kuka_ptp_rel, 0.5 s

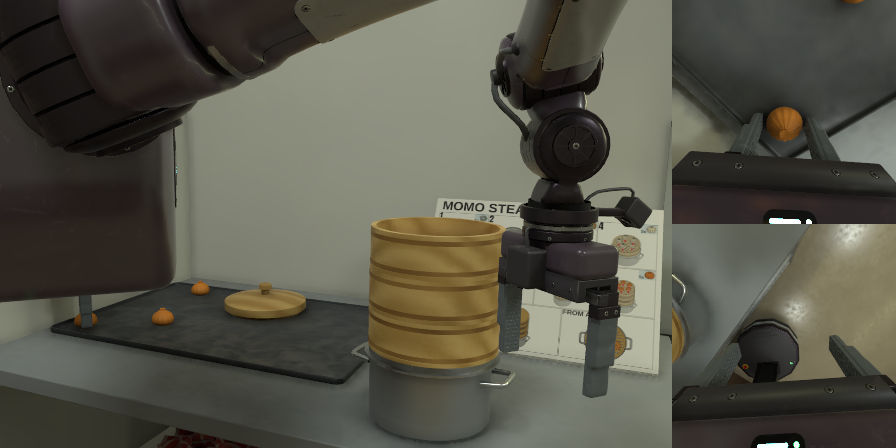R joints 113 39 -116 105 -75 14 154, 473 -176 182, 0 0 -100, 0 -100 0, 110. L joints 83 128 -117 84 -57 8 -130, 49 672 22, 0 -1 -100, 4 -100 1, 52. Torso joints 763. Base. Camera 61 -628 400, 37 92 -15, 93 -38 1

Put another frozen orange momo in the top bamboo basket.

R: PTP_REL {A1 -0.05, A2 -0.06, A3 -0.01, A4 -0.05, A5 0.03, A6 -0.02, A7 0.02}
L: PTP_REL {A1 0.44, A2 -0.32, A3 -0.69, A4 -0.43, A5 0.25, A6 -0.02, A7 -0.09}
L: GRIP(12.1)
